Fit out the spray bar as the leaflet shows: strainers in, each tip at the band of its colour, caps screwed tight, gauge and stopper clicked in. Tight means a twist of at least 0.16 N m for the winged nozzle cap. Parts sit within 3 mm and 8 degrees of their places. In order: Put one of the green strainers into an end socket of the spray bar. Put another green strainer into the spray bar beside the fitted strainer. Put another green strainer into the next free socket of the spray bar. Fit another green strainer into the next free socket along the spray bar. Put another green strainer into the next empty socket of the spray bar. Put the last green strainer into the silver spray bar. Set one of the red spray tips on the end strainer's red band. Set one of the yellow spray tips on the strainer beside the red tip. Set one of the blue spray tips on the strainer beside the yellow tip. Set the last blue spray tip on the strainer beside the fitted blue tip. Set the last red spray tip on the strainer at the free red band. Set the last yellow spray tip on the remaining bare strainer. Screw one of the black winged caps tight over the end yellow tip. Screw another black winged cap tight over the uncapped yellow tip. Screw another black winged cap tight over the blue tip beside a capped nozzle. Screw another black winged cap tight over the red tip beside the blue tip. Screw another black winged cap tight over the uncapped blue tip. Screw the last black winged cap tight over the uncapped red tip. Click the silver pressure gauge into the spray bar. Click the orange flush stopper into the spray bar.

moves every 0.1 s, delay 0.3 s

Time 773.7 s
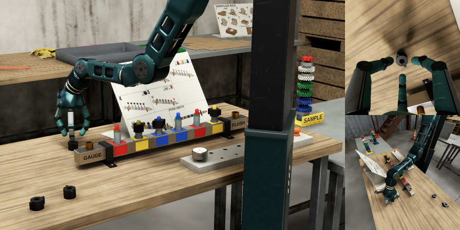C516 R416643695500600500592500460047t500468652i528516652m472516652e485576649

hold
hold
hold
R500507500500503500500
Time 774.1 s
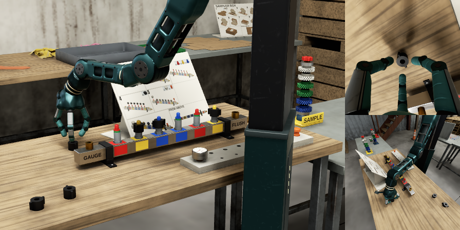C516 R416643695500600500591500459047t500468652i528516652m472516652e484575649

R500514501500505500500t500502500i498499500m502499500
R500517501t500508500i493496500m507496500
R499515501500501500500t500507500i495497500m505497500
R500511500t500504499i494496498m506497498
R500508500t500501500i499499500m501499500
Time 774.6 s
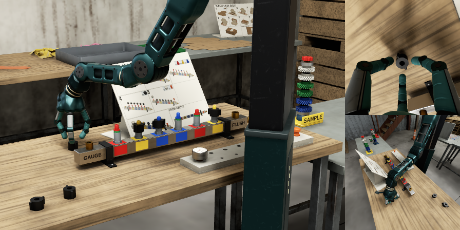C516 R416646695500600500590500456047t500468652i528516652m473516652e484575649

Rt500504500i496498500m503498500
Rm502499501
Rt500504500m503498500
Rt500503498i495497498m504497498
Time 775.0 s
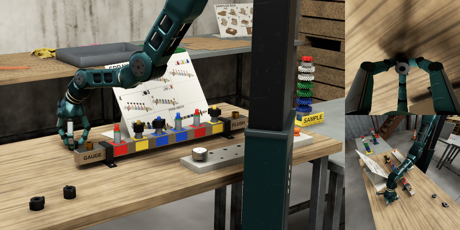C516 R416651695500600500589500455033t500475652i521512652m479512651e482574650

Rt500509496i488493494m512493494
R500495500t500514493i481489490m518490490
R501489499t500515494m518490491
R507480496t500514494
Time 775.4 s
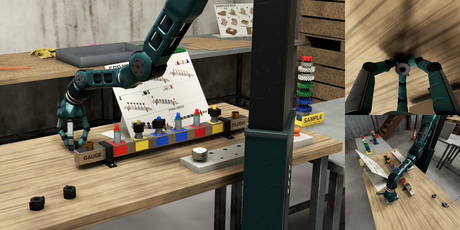C516 R416651695500600500589500455030t500477652i521512653m480512652e482574650

R515473493500501500500
R526469491500502500500
R536469490500503500500
R543472492499503500500
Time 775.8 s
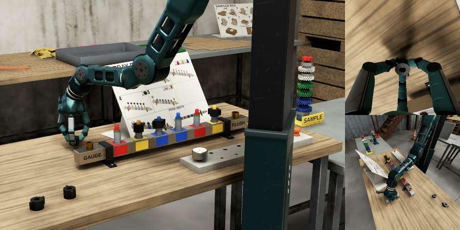C516 R418645694500600500589500455028t500478652i520511652m481511651e485576648

R547475496499504499500
R549478501500505499500
R549481505500505499500
R550483508499505499500
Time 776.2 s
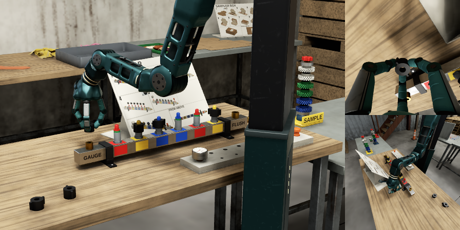C516 R433632690499600500587501451028t500478652i520511652m481511651e498583640

R550485510499506499500
R550487513500506499500
R550488515500506499500
R550490517500507499500
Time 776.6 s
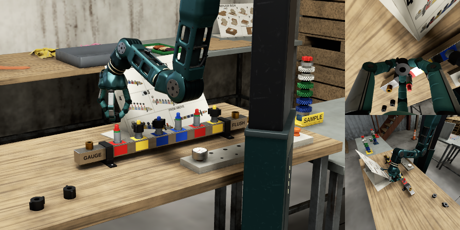C516 R455624692499600500583501445028t500478652i520511652m481511651e509586635

R549491518500507499500
R549493519500507499500
R549494520500507499500
R549495521500507500500
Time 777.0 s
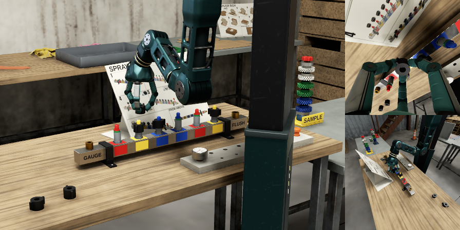C516 R476619698500600500577500437028t500478652i520511652m481511651e515587632

R549497521500507500500
R549500520500506499500
R547501519500506499500
R542503516500505499500
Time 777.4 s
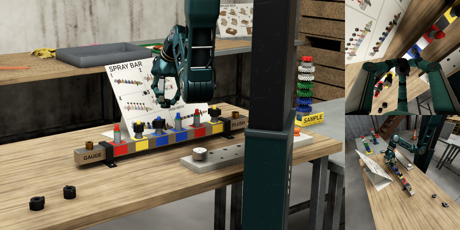C516 R497617706499600500571501429028t500478652i520511652m481511651e518587634

R535504512500504499500
R524504507500503499500
R514503504
R506502502
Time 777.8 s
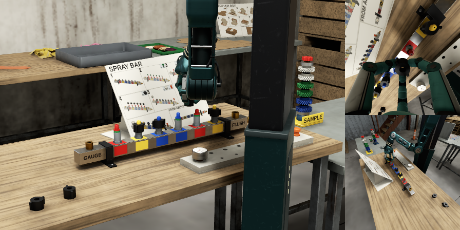C516 R517618713499600500565500424028t500478652i520511652m481511651e522586639

R502501501
hold
hold
hold
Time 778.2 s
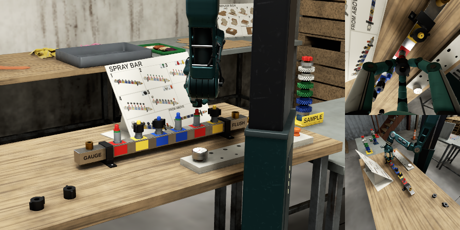C516 R522619715500600500563500422028t500478652i520511652m481511651e523586641

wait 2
R499505500
R499511500
R499515500
R500516500
R500515500
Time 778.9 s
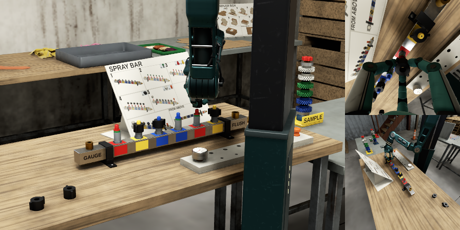C516 R522620715500600500563500422028t500478652i520511652m481511651e523586641

R500514500
R500511500
R500508499
R500504500
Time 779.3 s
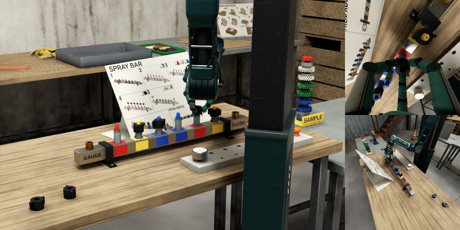C516 R522626715500600500563500422028t500478652i520511652m481511651e523586639

hold
hold
R501500499t500507497i491494495m508495496
R502499498t500501500i499500500m501500500
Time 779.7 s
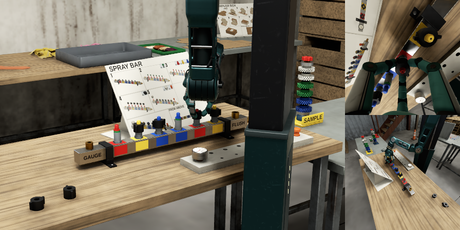C516 R522630715500600500563500422028t500478652i519511652m481511651e523586638

R503499496t500499500i501500500m499500500
R505498495t500499500i501501500m499501500
R506497494t500499499i502501500m498501500
R507497494t500501499i503502500m497502500
R514498497t500497498i508505500m492505500
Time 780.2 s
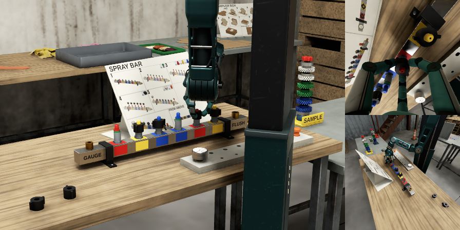C516 R522630715500600500563500422031t500475653i520512652m480512652e523587637

R521499501t500497498i509505501m492505501
R523499499t500499497i507504500
R521499495t500502498m496502501
R516500486t500503498m498501500
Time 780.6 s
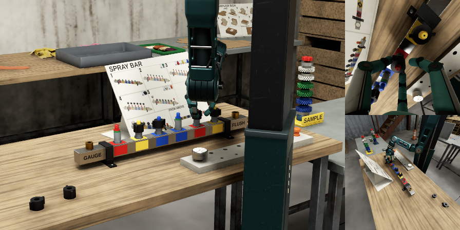C516 R525629713500600500563500423043t500465654i523513652m477513652e523587636

R511500479t500504499
R502500476t500505499
R494500477
R486500483t500504500
